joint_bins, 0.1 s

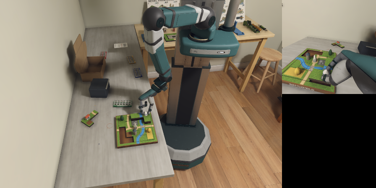R joints 49 71 130 -71 49, 356 -285 53, 57 4 -82, 7 -100 0, 9, tips 16 30 124, 16 62 126, 7 45 63. Torso joints 802. Base. Camera 1085 -210 863, -73 -10 -67, -11 99 -3

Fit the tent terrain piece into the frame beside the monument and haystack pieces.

128 129 127 127 128 0 128 128 128 128 128 128 128 128 128 128 128 128 128
